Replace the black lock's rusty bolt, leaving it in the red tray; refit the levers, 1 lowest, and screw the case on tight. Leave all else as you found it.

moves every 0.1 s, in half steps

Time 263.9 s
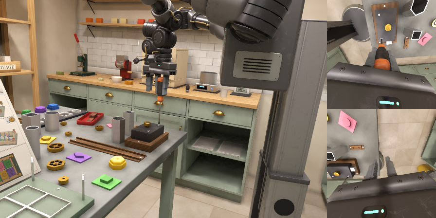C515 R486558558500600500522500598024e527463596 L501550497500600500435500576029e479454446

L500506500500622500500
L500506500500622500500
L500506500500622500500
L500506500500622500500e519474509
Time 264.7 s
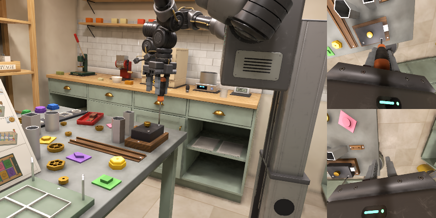C515 R486558558500600500522500598024e526463596 L501550497500600500584500554029e484445448

L500506500502624499500
L500506500502624499500e498504501
L500506500502622499500e498504501
L500506500500622500500e499504503
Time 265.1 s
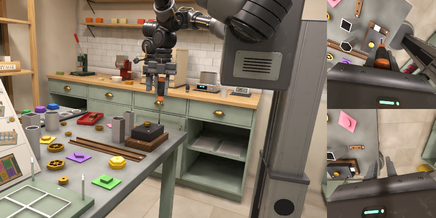C515 R486558558500600500522500598024e526463596 L501550497500600500596500471029e484445448

L500506500500622500500e501504502
L500506500500622500500e498506501
L500506500500614500500
L500506500499574498500
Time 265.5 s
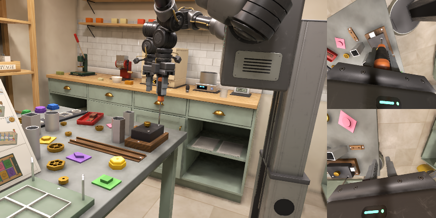C515 R486558558500600500522500598024e527463596 L501550497500600500543500410029e485445449

hold
hold
hold
L501494497502502499500
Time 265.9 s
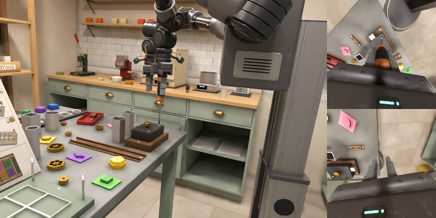C515 R486558558500600500522500598024e527463596 L501550497500600499531499405029e485444449

L501482497502494499500
L500482500500454500500
L500490500498410501500
L500498500500386500500
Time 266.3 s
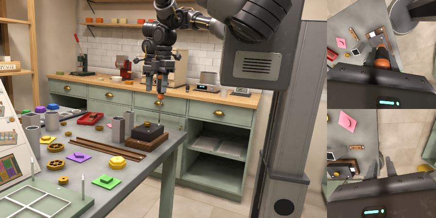C515 R486558558500600500522500598024e527463596 L501548497500600500559500419029e484445447

L500500500500382500500
L500500500500382500500
L499500498500380500500
L499500498500380500500
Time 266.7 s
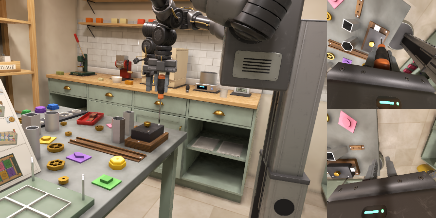C515 R486558558500600500522500598024e527463596 L501548497501600500600499491029e480451446

L499500498500382500500e490520498
L500500500498380501500
L500500500498380501500
L502498499500382500500
